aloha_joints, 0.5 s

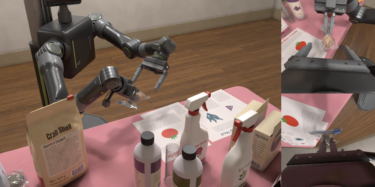R joints 48 52 86 92 -109 -44, 570 -333 868, 17 62 -76, -96 26 1, 11. L joints 84 -14 39 61 -91 121, 592 -242 893, -21 -79 -58, -97 26 0, 110. Torso joints 450. Camera 995 -1343 1562, -31 79 -52, 94 35 -1
[1.458, -0.252, 0.675, 1.070, -1.582, 2.111, 1.00, 0.832, 0.901, 1.496, 1.614, -1.901, -0.767, 0.10, 0.450]

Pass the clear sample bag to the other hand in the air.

[1.475, -0.290, 0.603, 1.055, -1.523, 2.078, 1.00, 0.832, 0.901, 1.496, 1.614, -1.900, -0.767, 0.09, 0.450]
